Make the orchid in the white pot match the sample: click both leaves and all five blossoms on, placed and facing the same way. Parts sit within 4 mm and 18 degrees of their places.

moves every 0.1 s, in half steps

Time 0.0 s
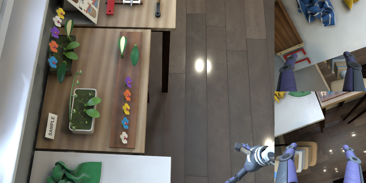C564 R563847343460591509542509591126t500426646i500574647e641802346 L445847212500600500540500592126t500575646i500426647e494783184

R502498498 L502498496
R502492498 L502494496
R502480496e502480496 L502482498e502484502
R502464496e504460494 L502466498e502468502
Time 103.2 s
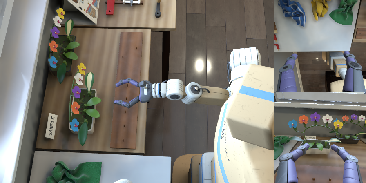C564 R458874427402521506506500600061t500461646i500538647e580881420 L463819286500600500503500600126t500575646i500426647e519757280

hold
R502496498
hold
hold
hold
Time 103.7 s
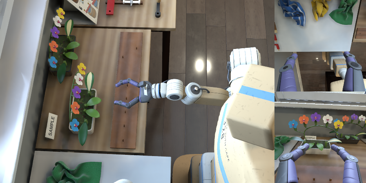C564 R458874427402521506506500600061t500461646i500538647e580881420 L463819286500600500503500600126t500575646i500426647e519757280

hold
hold
hold
hold
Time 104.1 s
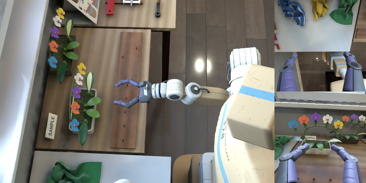C564 R458874427402521506506500600061t500461646i500538647e580881420 L463819286500600500503500600126t500575646i500426647e519757280

hold
hold
hold
hold
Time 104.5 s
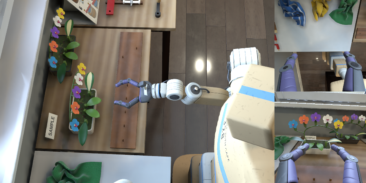C564 R458874427402521506506500600061t500461646i500538647e580881420 L463819286500600500503500600126t500575646i500426647e519757280

done
